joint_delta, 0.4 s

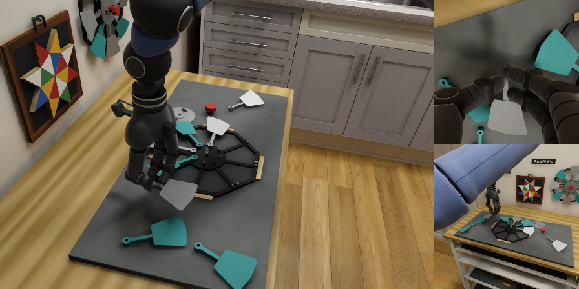R joints -42 125 28 109 -64 17 -82, 680 -515 84, 0 0 -100, -81 -59 0, 3, tips 0 -14 176, 15 11 178, -15 12 178. Torso joints 578. Base. Camera 804 35 609, -34 -71 -61, -92 38 7

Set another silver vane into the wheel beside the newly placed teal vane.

R554403490566427455897497t500515493i500490496m500489496 T499
